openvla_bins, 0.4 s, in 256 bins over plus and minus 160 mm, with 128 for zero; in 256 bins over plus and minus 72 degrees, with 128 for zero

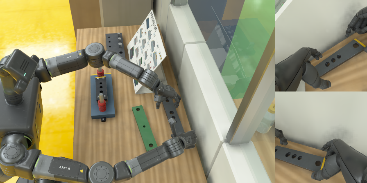R 212 202 1336, -15 3 99, 98 -14 15, 53, tips 15 0 125, 15 93 126, 6 44 74, -10 40 66, -21 39 60. L 147 71 1402, -3 67 74, -98 13 -15, 78, tips 15 0 124, 24 -93 125, 7 -94 126, -10 -40 66, -22 -39 60. Base. Camera 1163, 1 -67 -74

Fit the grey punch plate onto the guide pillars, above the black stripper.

128 128 127 128 128 128 141 128 128 128 128 128 128 128 128 128 128 128 128 128 128 128 151 157 136 127 128 128 207 128 128 128 128 128 128 128 128 128 128 128 128 128 128 128 128 128 128
